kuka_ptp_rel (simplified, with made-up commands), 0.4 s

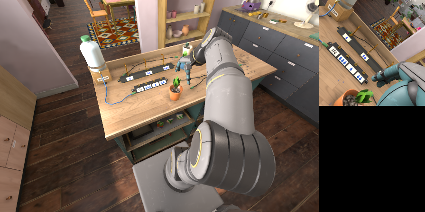R joints 28 -18 -10 110 22 59 -45, 369 -160 279, 0 0 -100, 100 0 0, 81, tips 13 -10 103, 18 89 104, 3 89 105. Torso joints 527. Base. Head -25 52. Camera 7 127 632, 56 -26 -79, -42 -91 0

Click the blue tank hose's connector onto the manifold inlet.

GRIP(60.6)
SET_index({index_x -4.9, index_y 0.0, index_z -0.1})
SET_middle({middle_x 1.7, middle_y -51.2, middle_z -41.1})
